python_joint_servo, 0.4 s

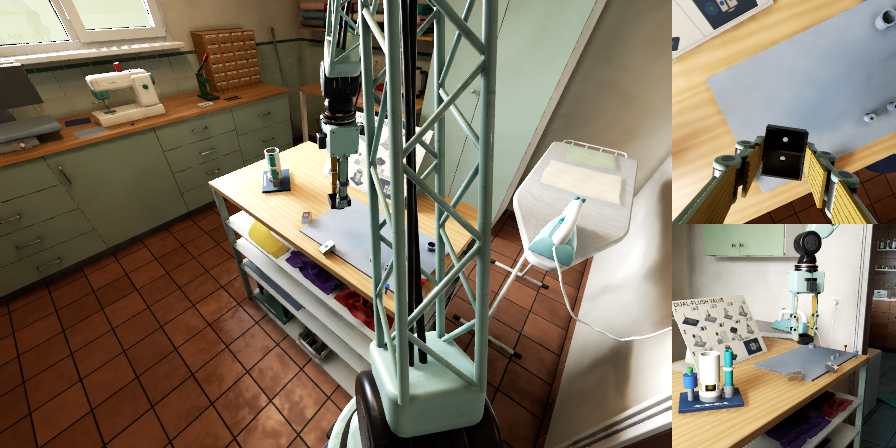R joints 40 24 115 -1 42 85, 528 -414 147, -1 0 -100, -83 56 0, 54. Torso joints 82. Camera 37 147 642, 52 -57 -64, -74 -67 0
arm.servo_j([0.690, 0.413, 2.001, -0.009, 0.731, 1.477])
arm.gripper.move(0.054)
torso.move(0.082)

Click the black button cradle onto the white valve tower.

arm.servo_j([0.629, 0.459, 1.792, -0.005, 0.894, 1.244])
arm.gripper.move(0.045)
